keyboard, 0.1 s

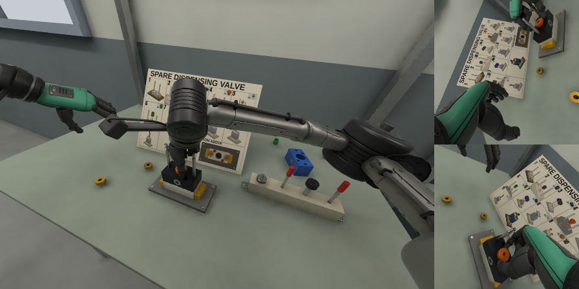R -74 282 276, 2 100 -5, -28 5 96, 15, tips 17 26 125, 16 67 125, 6 45 63, -10 43 56, -22 41 51. L -348 239 388, -11 92 37, -88 8 -46, 70, tips 15 -5 125, 21 -89 126, 4 -89 125, -12 -90 122, -28 -91 109. Base. Head -16 22. Camera 375, 4 59 81, 100 -7 0

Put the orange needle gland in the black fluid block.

R> r9 z8 thumb -1 -2 0 index 0 3 0 middle 0 -1 4 ring 0 -1 3 little 0 -1 2
